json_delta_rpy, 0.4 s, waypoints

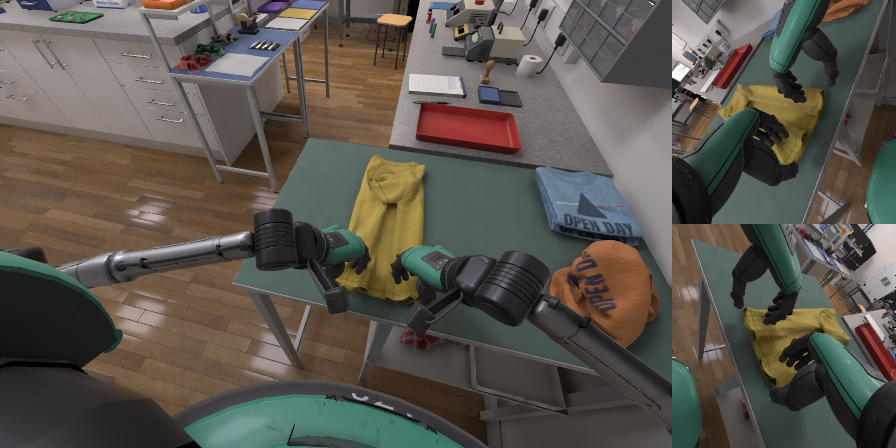R 330 -52 943, -1 -1 -100, 77 64 -1, 42, tips 15 18 124, 21 75 125, 4 75 125, -13 76 122, -28 78 109. L 328 69 946, 0 -1 -100, -80 60 -1, 42, tips 15 -19 125, 21 -75 126, 4 -76 125, -13 -75 122, -28 -77 110. Base. Head 15 50. Camera 86 20 1414, 60 17 -78, 26 -97 -1

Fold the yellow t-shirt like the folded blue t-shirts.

{"right": {"position": {"x": -0.7, "y": -0.2, "z": -12.4}, "rotation": {"roll": 0.1, "pitch": -0.2, "yaw": 0.0}, "grip": 0.44, "thumb": {"thumb_x": 0.3, "thumb_y": 0.2, "thumb_z": -0.1}, "index": {"index_x": 0.0, "index_y": 0.2, "index_z": 0.0}, "middle": {"middle_x": 0.1, "middle_y": -0.1, "middle_z": 0.0}, "ring": {"ring_x": 0.0, "ring_y": 0.2, "ring_z": 0.0}, "little": {"little_x": -0.1, "little_y": 0.4, "little_z": -0.2}}, "left": {"position": {"x": 0.2, "y": 0.0, "z": -13.5}, "rotation": {"roll": -0.2, "pitch": -0.3, "yaw": 0.0}, "thumb": {"thumb_x": 0.1, "thumb_y": 0.3, "thumb_z": 0.0}, "index": {"index_x": 0.0, "index_y": -0.1, "index_z": 0.0}, "middle": {"middle_x": -0.2, "middle_y": -0.3, "middle_z": -0.1}, "ring": {"ring_x": -0.2, "ring_y": 0.1, "ring_z": 0.0}, "little": {"little_x": 0.2, "little_y": 0.4, "little_z": -0.1}}, "base": {"forward": 0.1, "left": -0.1, "turn_left": 0.0}}
